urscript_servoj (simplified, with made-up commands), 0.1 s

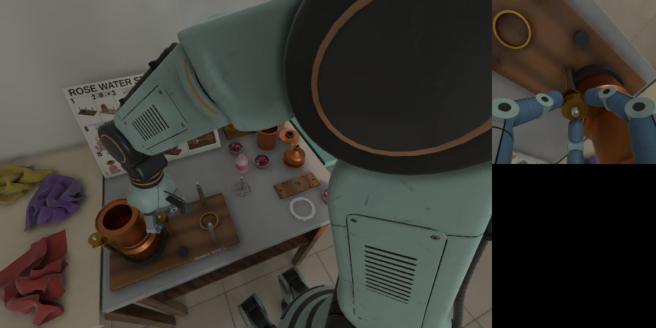R joints -29 6 114 3 46 -64, 349 226 137, 1 14 -99, 0 99 14, 30, tips 0 -22 145, 21 9 146, -20 14 146. Torso joints 184. Base. Camera 42 170 627, 53 -33 -78, -52 -85 0
servoj([-0.4980, 0.1129, 1.9869, 0.0501, 0.8034, -1.1186])
rq_move(202)
set_thumb([0.000, -0.022, 0.145])
set_index([0.021, 0.009, 0.146])
set_middle([-0.020, 0.014, 0.146])
set_torso([0.184])
set_base([0.000, 0.000, 0.0000])

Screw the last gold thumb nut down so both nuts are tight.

servoj([-0.4944, 0.1194, 1.9761, 0.0594, 0.8219, -1.2394])
rq_move(197)
set_thumb([0.000, -0.024, 0.146])
set_index([0.022, 0.011, 0.147])
